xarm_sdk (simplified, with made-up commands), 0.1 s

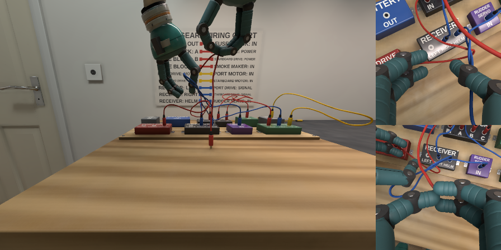R 508 -70 220, 41 14 -90, 28 -96 -2, 0, tips 0 -7 129, 12 3 130, -12 3 131. L 555 10 146, 35 -34 -87, -52 -85 12, 26, tips 0 23 145, 12 -21 146, -12 -21 147. Base. Head 0 13. Camera 191 0 125, 98 0 -22, 0 -100 0
right.set_servo_cartesian([507.7, -70.4, 219.5, -178.7, -25.3, 15.4])
right.set_gripper_position(0)
right.move_thumb(0.0, -7.0, 129.0)
right.move_index(11.5, 2.8, 130.0)
right.move_middle(-11.5, 3.0, 130.8)
left.set_servo_cartesian([555.5, 10.0, 145.7, 172.1, -28.0, -27.6])
left.set_gripper_position(179)
left.move_thumb(0.0, 22.7, 145.5)
left.move_index(11.5, -21.1, 146.4)
left.move_middle(-11.5, -20.6, 146.7)
base.move(0.0, 0.0, 0.0)
head.move(0.0, 12.5)

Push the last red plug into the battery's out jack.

right.set_servo_cartesian([507.0, -61.1, 215.5, -178.7, -25.3, 15.5])
right.move_thumb(0.0, -2.8, 126.2)
right.move_index(11.5, 0.4, 128.4)
right.move_middle(-11.5, -1.1, 128.5)
left.set_servo_cartesian([515.5, 19.9, 143.1, 170.1, -29.0, -27.7])
left.set_gripper_position(181)
left.move_thumb(0.0, 22.6, 145.4)
left.move_index(11.5, -21.2, 146.3)
left.move_middle(-11.5, -20.0, 146.7)
base.move(0.0, 0.1, 0.0)
